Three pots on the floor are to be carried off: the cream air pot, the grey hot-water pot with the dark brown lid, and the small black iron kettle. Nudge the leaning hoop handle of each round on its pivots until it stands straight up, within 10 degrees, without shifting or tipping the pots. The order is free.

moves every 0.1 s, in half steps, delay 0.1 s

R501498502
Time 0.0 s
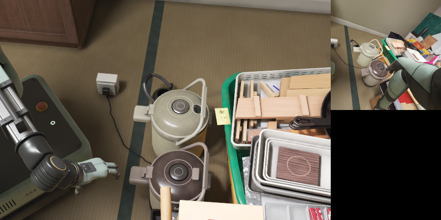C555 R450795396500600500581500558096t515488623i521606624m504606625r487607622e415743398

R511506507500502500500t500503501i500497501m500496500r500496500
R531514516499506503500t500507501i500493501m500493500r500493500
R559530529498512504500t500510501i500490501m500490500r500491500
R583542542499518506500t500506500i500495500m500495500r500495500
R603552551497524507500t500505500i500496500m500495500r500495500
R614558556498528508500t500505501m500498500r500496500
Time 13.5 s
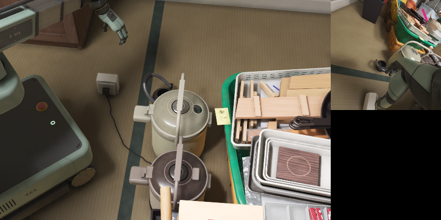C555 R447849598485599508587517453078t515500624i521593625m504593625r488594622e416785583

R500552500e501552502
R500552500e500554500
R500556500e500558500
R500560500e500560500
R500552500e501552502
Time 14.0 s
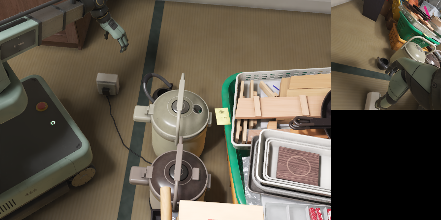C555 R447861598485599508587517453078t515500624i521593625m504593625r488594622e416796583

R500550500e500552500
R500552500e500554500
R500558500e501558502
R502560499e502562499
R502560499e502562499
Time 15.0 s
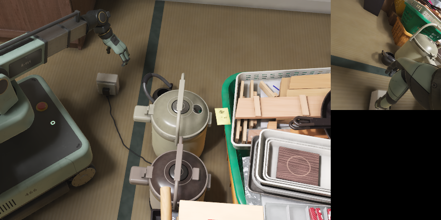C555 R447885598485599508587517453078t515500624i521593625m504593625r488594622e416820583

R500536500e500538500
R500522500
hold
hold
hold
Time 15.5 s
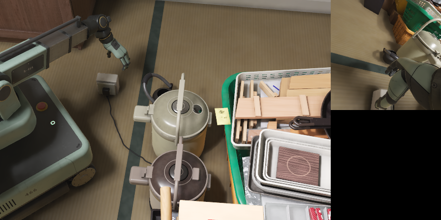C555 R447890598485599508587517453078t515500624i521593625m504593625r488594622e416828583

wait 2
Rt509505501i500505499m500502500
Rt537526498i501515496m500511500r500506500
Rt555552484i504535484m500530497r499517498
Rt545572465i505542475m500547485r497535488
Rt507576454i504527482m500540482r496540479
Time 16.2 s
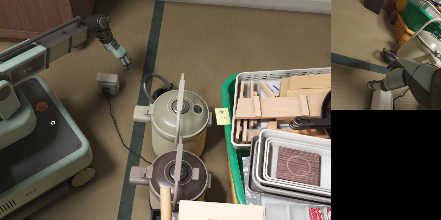C555 R447891598485599508587517453067t565536617i524620616m504617624r487607621e416828583

Rt483553466i502511490r497524485
Ri501506494m500510491r498511491
Rt490508495m501507493r499506494
Rt495503498
R503514501499500498500r499504497
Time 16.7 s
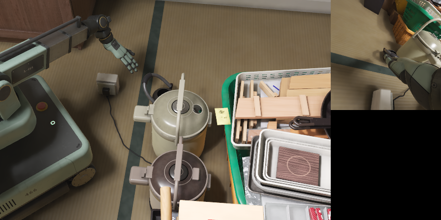C555 R447891598485599508587517453031t558602575i527644597m504652603r483642600e416828583

R506536498497500495500r500502498
R513564494494498487500
R520584490491498482500
R529596486486498474500r500499500
R539600480484500467500r500499500
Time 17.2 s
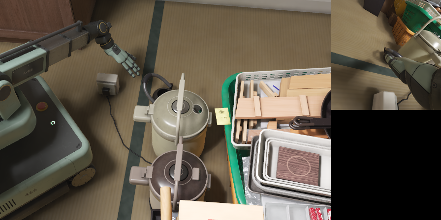C555 R450903596494600503588507454030t555604574i527644597m505653602r483641602e415840585

R552592474480500461500r499503496
R567578467479500459500r499505494
R580558461480500461500
R590540455482500464500
R590528452486500474500
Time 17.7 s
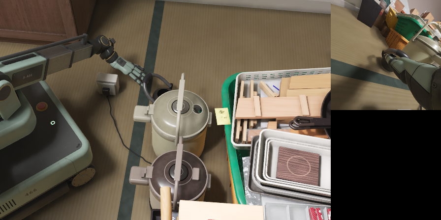C555 R465918589521597489586477455030t555604574i527644597m505653602r483642601e417862586

R587522454
R564520467498500497500
R536516482505500508500
R511506495511500517500m499500499
R497492502513500525500
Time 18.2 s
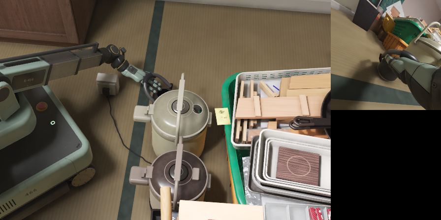C555 R477922583524596487585473455030t555604574i527644597m505653602r483642601e426867582

R492478503518500531500
R490464504521500541500r500503496
R493452504527500549500m500499502r500503496
R495444503530500559500m501499502r500503495
R500438500533500564500r500500499
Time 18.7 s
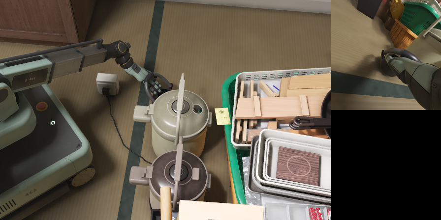C555 R474917584498600501588502453030t555604574i527644597m504653602r482643601e433856578

R506434498537500566500m501500500r500499500
R513434494537498566500m500499501r500503496
R521436492537498566500
R527442487536500567500m500498503
R534448483536500567500
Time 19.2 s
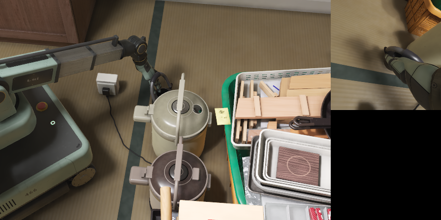C555 R475903584451583526574555461031t555604574i527644597m504655600r483642601e459836564

R536456482533500560500m500497504
R534464483528500551500m500496504
R525476487520500535500r500499500
R515486493511500521500r500503496
R505494497
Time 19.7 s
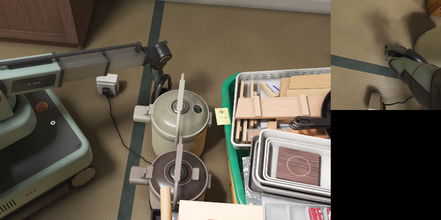C555 R480895581429559538552581473030t555604574i527644597m504654601r483640603e478835555

Rm500498503r499505494
hold
hold
Rm500499501
Rr500499500
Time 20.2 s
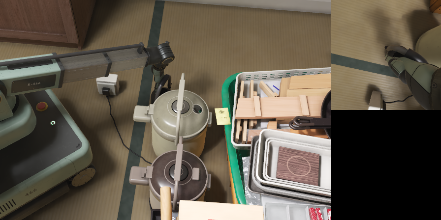C555 R480894581427557539550582474030t555604574i527644597m504653603r482642601e481835554

Rr500503497
R500500500
Rm500501499
Rr500500499
R500500500r500500499
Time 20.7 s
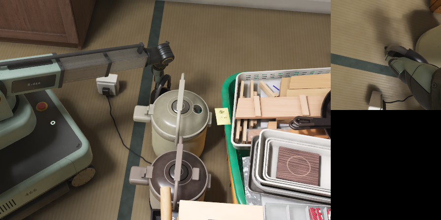C555 R480895581427557539550582473030t555604574i527644597m504653602r483643600e480835554

Rr500499500
Rr500503496
hold
hold
Rr499504495
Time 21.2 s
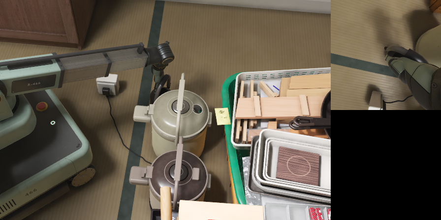C555 R480895581427557539550582473030t555604574i527644597m504654602r483641602e480835554

hold
hold
Rr500503496
Rr500499500
R500494500498500497500r500503496
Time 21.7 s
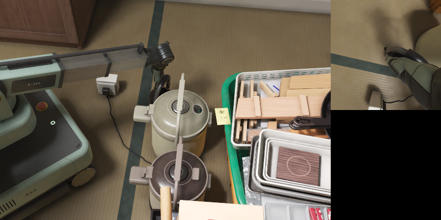C555 R480895581427557539550582473030t555604574i527644597m504654602r483642601e480835554

R498486501495500492500
R489468505492500484500
R477450512488500477500
R461430520487498475500
R449414528488500477500
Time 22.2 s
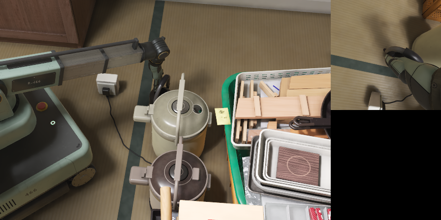C555 R478890582433565536557576470030t555604574i527644597m504654602r483642601e476830556

R446404527491500482500r500499500
R452400525494500487500r500503496
R462412519495500492500
R472428515497500495500
R482452509
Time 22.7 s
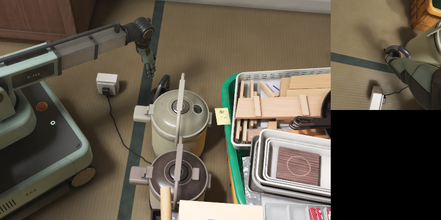C555 R469871587441575531566566465030t555604574i527644597m504654602r483642602e459810563

hold
hold
hold
hold
R493518500
R485542498
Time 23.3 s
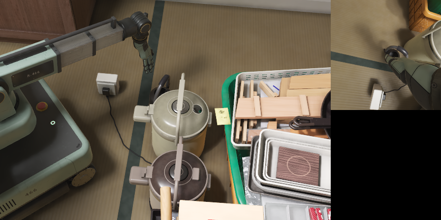C555 R467867588441575531566566465030t555604574i527644597m504654602r483642601e457807563

R473574495
R468596494
R466612495
R472620497
R480624498
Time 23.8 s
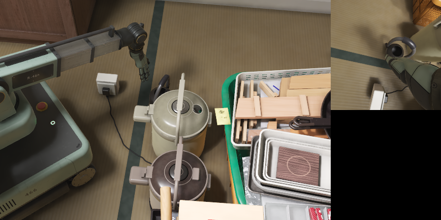C555 R461887587441575531566567465030t555604574i527644597m504654602r483642601e452824563

R487624499
R494614499
R503600498r500499500
R514576496r499503496
R522554493
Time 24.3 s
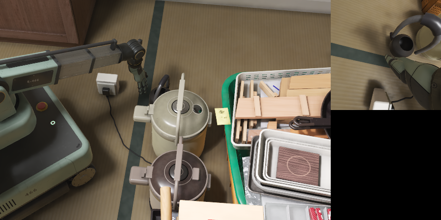C555 R461909587441575531566567465030t555604574i527644597m504654602r483640603e452843563

R525530491
R527516490
R525506491r500503496
R525502494
R522500493
